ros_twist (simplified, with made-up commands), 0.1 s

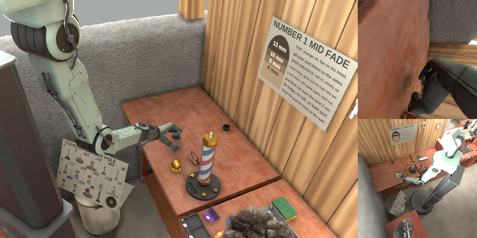R 618 -77 792, 31 -74 -60, 92 39 0, 26, tips 22 25 129, 22 87 130, 8 52 89, -13 49 79. Base. Camera -323 -575 1836, 68 37 -64, 51 -86 5

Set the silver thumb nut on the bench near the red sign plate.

twist: {linear: {x: -0.003, y: 0.002, z: 0.082}, angular: {x: 0.22, y: 0.02, z: -0.07}}
gripper: {position: 0.026}
thumb: {thumb_x: 0.000, thumb_y: 0.000, thumb_z: 0.000}
index: {index_x: 0.000, index_y: 0.000, index_z: 0.000}
middle: {middle_x: 0.000, middle_y: 0.000, middle_z: 0.000}
ring: {ring_x: 0.000, ring_y: 0.000, ring_z: 0.000}
cmd_vel: {linear: {x: 0.000, y: 0.000}, angular: {z: 0.00}}
